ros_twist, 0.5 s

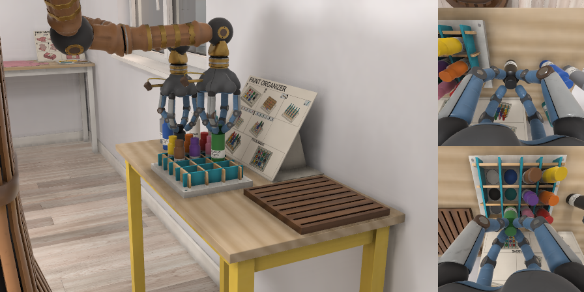R 567 105 982, -1 0 -100, 66 75 -1, 20, tips 0 -20 178, 19 0 179, 0 20 179, -20 0 178. L 515 339 937, -1 0 -100, -76 65 1, 37, tips 0 28 178, 28 0 179, 0 -28 179, -28 0 179. Base. Camera 20 -1302 1351, 35 90 -27, 93 -36 0

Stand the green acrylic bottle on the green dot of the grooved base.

right_twist: {linear: {x: -0.001, y: 0.001, z: -0.052}, angular: {x: 0.00, y: 0.00, z: 0.00}}
right_gripper: {position: 0.005}
right_thumb: {thumb_x: 0.000, thumb_y: 0.000, thumb_z: 0.000}
right_index: {index_x: 0.000, index_y: 0.000, index_z: 0.000}
right_middle: {middle_x: 0.000, middle_y: 0.000, middle_z: 0.000}
right_ring: {ring_x: 0.000, ring_y: 0.000, ring_z: 0.000}
left_twist: {linear: {x: 0.000, y: 0.001, z: -0.002}, angular: {x: 0.00, y: 0.00, z: 0.00}}
left_gripper: {position: 0.037}
left_thumb: {thumb_x: 0.000, thumb_y: 0.000, thumb_z: 0.000}
left_index: {index_x: 0.000, index_y: 0.000, index_z: 0.000}
left_middle: {middle_x: 0.000, middle_y: 0.000, middle_z: 0.000}
left_ring: {ring_x: 0.000, ring_y: 0.000, ring_z: 0.000}
cmd_vel: {linear: {x: 0.000, y: 0.000}, angular: {z: 0.000}}
